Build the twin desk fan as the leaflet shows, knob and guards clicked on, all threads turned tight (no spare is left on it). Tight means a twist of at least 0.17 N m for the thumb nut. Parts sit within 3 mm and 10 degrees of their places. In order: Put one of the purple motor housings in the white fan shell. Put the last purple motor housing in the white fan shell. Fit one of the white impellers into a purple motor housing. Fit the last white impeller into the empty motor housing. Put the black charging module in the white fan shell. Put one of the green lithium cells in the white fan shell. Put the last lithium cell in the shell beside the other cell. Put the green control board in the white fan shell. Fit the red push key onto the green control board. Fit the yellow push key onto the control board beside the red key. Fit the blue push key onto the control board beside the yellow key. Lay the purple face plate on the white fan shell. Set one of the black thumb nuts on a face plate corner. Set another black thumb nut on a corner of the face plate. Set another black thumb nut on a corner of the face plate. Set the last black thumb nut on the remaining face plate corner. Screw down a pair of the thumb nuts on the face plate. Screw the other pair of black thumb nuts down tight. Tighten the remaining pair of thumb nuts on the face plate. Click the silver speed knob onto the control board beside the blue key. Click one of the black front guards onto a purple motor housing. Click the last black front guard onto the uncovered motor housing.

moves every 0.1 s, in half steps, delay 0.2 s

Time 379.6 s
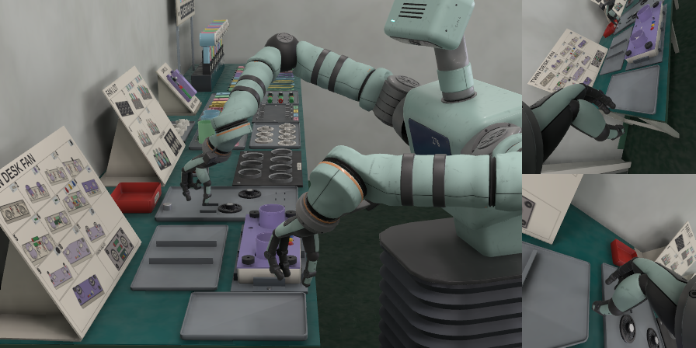C517 R457640651500600500423501564023t513514605i513563606m505537563e509564695 L508624510500600500574500433031t513482604i520439606m505438605e595577478

R443522594501564503500t500502500i500499500
R449520586501558503500
R465518563502544501500m500500501
R480512539502526501500
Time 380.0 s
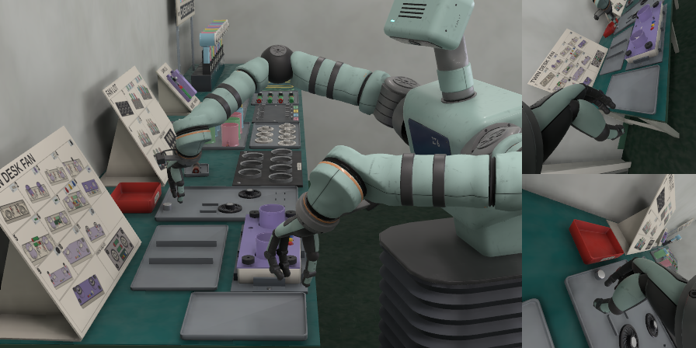C517 R443645672501600500465501594017t513519604i513559605m505536562e506571693 L508624510500600499574500433031t513482604i520439606m505438605e595577478

R491504518501512503500
hold
hold
hold
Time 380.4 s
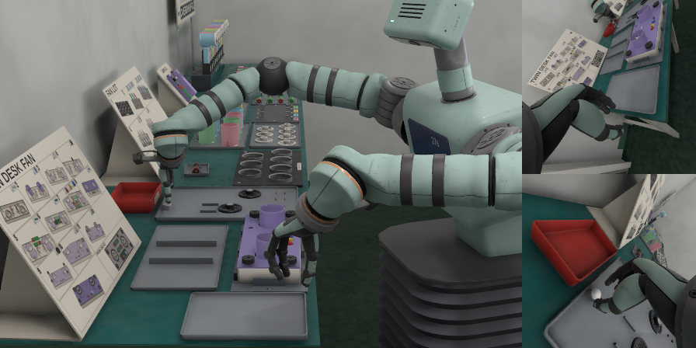C517 R437649682500600500487500599018t513518605i513560605m505536563e504577689 L507624510500600500574500433031t513482604i520439606m505438605e595577478

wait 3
R502496501
R500496500
hold
hold
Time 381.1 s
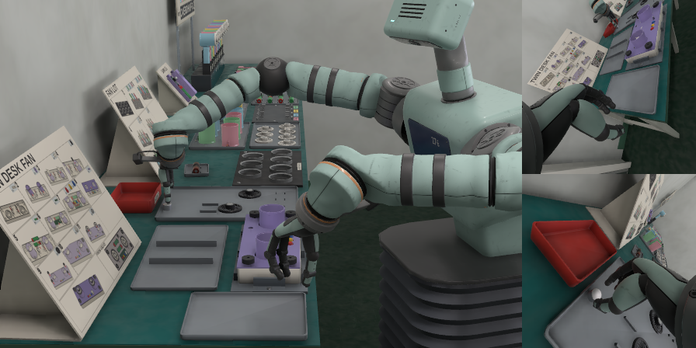C517 R437649682500600500487500599018t513518605i513560605m505536563e504577689 L508624510500600500574500433031t513482604i520439606m505438605e595577478

hold
R503498499
R502500496
R501510498
R503520499
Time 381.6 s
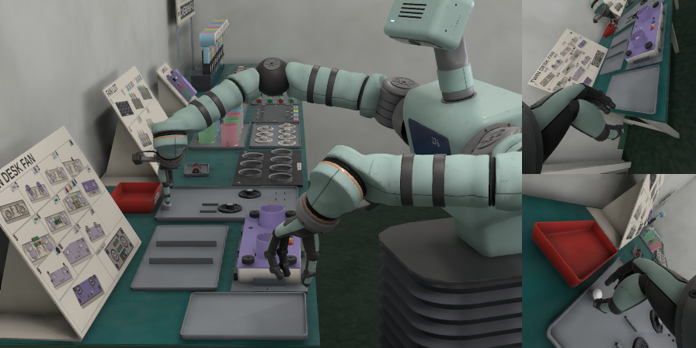C517 R437649681500600500487500599018t513518605i513560605m505536563e504577689 L508624510500600500574500433031t513482604i520439606m505438605e595577478

R503520499
R502516501
hold
R504500502
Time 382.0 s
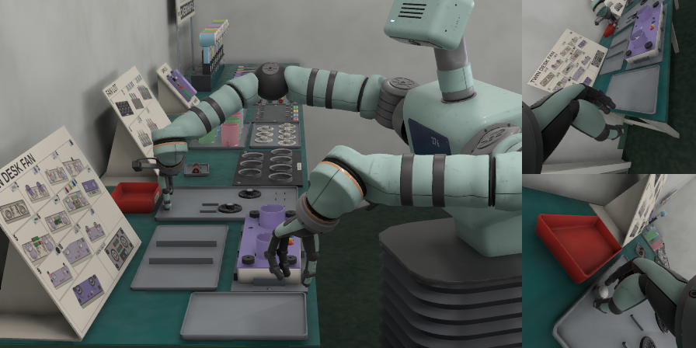C517 R437653681500600500487500599018t513518605i513560605m505536563e503580688 L507624510500600500574500433031t513482604i520439606m505438605e595577478

Rt500504500i500497500
Rt500506500i500495500
Ri500495500
Rt500505500i500494500
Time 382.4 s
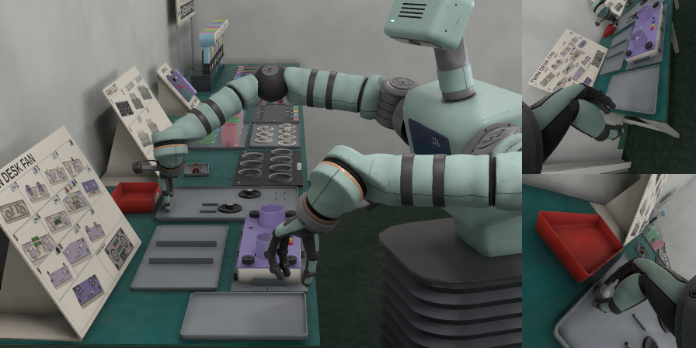C517 R437654681500600500487500599014t513521605i513558606m505536563e503580688 L508624510500600500574500433031t513482604i520439606m505438605e595577478

Rt500504500i500494500
Rt500501499i500498499
Rt500505498i500495498m500500498
Rt501507498i501494498m500500497
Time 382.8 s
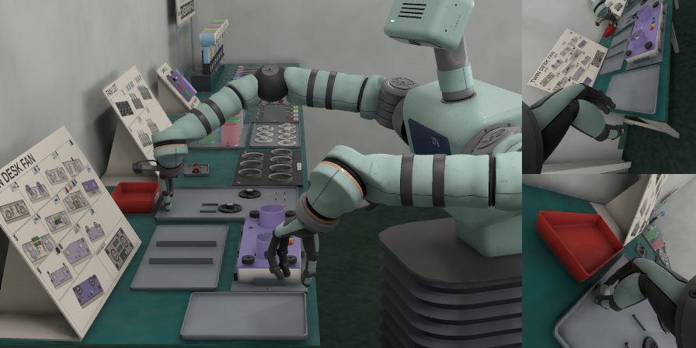C517 R437654681500600500487500599009t513524605i513554606m505536563e503580688 L508624510500600500574500433031t513482604i520439606m505438605e595577478

Rt500507498
Rm500500497
Rm500500497
hold
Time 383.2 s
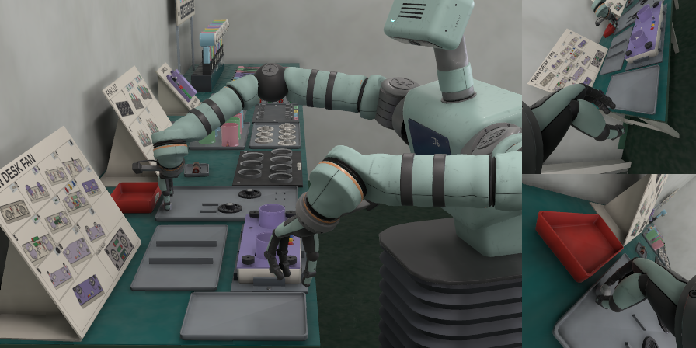C517 R437654681500600500487500599008t513525604i513554605m505537560e503580688 L508624510500600500574500433031t513482604i520439606m505438605e595577478

Rm500500497
R502494501
R502480501
R504462500m500501498
R513438493500496500500
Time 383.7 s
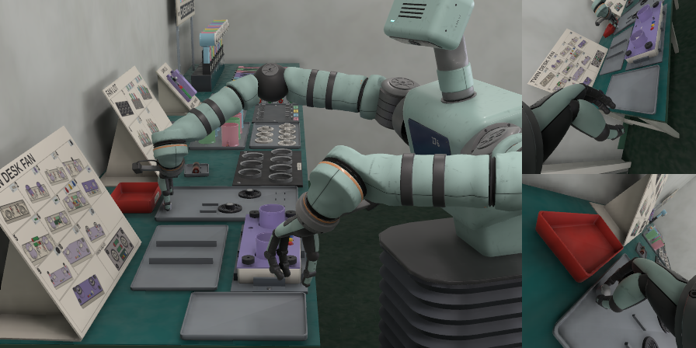C517 R437654681500600500487500599008t513525604i513554605m505537556e503580688 L508624510500600500574500433031t513482604i520439606m505438605e595577478

R525420481500490500500
R549414462498482499500
R571418440499472497500
R587440427501466498500
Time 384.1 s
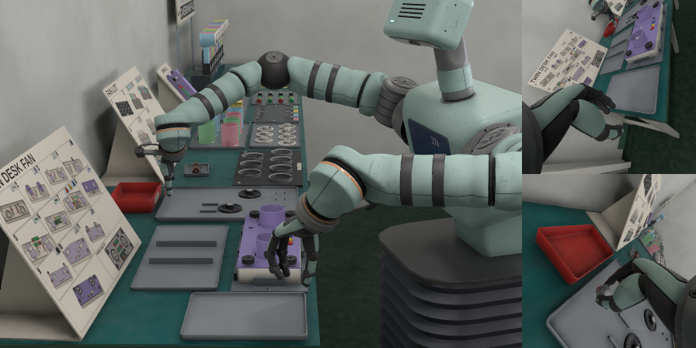C517 R441639677499600500482500598008t513525604i513554605m505538554e507568692 L507624510500600500574500433031t513482604i520439606m505438605e595577478

R591466423501464498500
R593484419499464497500
R594494418499462497500
R595498420499462497500
